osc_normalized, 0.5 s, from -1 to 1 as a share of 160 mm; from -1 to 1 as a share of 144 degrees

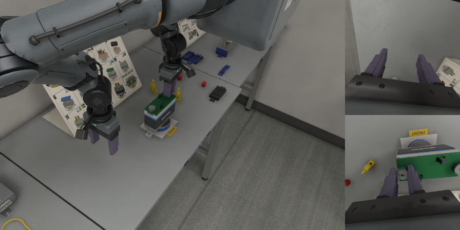R 243 -59 145, 0 0 -100, -7 100 0, 24. L 243 312 173, 0 0 -100, 100 0 0, 65. Base. Camera -190 706 858, 34 -64 -69, -84 -54 8

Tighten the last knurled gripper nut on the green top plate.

[-0.001, 0.001, -0.002, 0.000, 0.000, 0.312, 0.16, 0.000, 0.000, 0.000, 0.000, 0.000, 0.000, -0.38, 0.000, 0.000, 0.000]
